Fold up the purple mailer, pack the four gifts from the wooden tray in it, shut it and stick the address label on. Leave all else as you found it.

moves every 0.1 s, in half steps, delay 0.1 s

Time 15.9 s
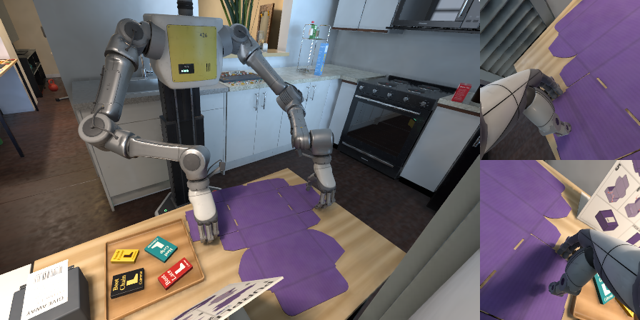C532 R478643375492597523535524410066t512510634i525593635m507592635r489592631e389583415 L577643414491597523465475590066t512490634i525408635m506408635r489408631e562576512

R481508553504496503500i500497501m500499500e478506510 L481504562501496502500
R478508561504496503500e475510513 L477504571503496501500i500502501
R476508565 L476504574
R476508565504498503500i500496500 L474504570503498501500m501500500
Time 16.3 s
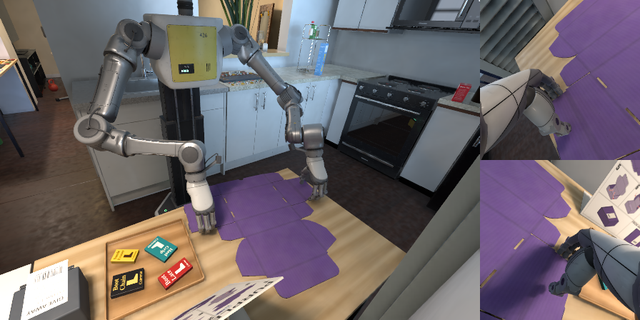C532 R474643385492597522537524410066t512510634i525594636m507592635r489592631e383584418 L573643426491597522463476590066t512490634i525407636m506408635r489408631e565579525

R479508559505496504500i500495500 L477504567
R482508551 L479504559504498503500
R486508542 L482504548i500502500
R489508526505498502500 L491504530505498502500m499500500
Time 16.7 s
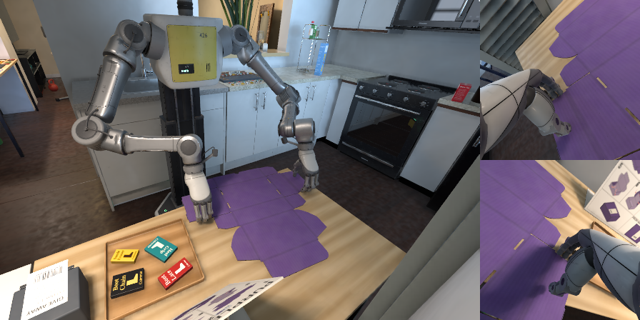C532 R471643395491597522538524411065t512510634i525592635m507592635r489592631e378587422 L569643438490597522462476589066t512490634i525408636m507408635r489408631e566582538

R494508514 L496504514i500503499
Ri501497500
L497504504503500501500
hold
